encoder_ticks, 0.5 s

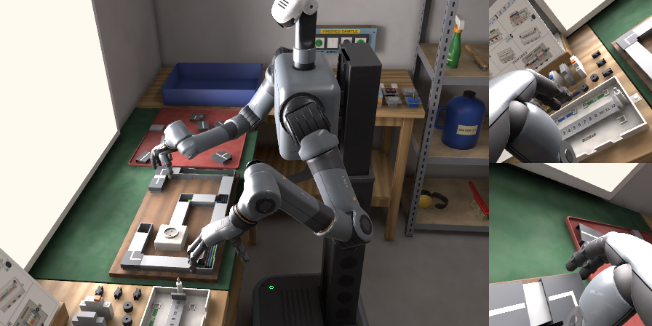R joints 22 24 -44 102 -5 -105 95, 540 -157 846, 1 0 -100, 63 -78 1, 78, tips 17 0 124, 28 94 125, 6 95 125, -13 41 63. L joints -25 29 55 140 65 -99 -9, 297 504 1024, 0 0 -100, -100 0 0, 96, tips 17 13 122, 29 -106 123, 6 -107 125, -18 -107 121. Torso joints 673. Base. Camera 216 1361 1839, 1 -84 -54, -100 1 -4
2293,2318,1548,3214,1986,852,3127,78,17,0,124,28,94,125,6,95,125,-13,41,63,1766,2380,2679,3642,2787,926,1941,96,17,13,122,29,-106,123,6,-107,125,-18,-107,121,673,0,0,2048

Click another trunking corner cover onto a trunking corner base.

2303,2306,1572,3251,2002,800,3102,74,17,2,124,28,93,125,6,92,125,-13,41,66,1766,2380,2679,3641,2787,926,1940,96,17,13,122,29,-106,123,6,-107,125,-18,-107,121,673,0,0,2048
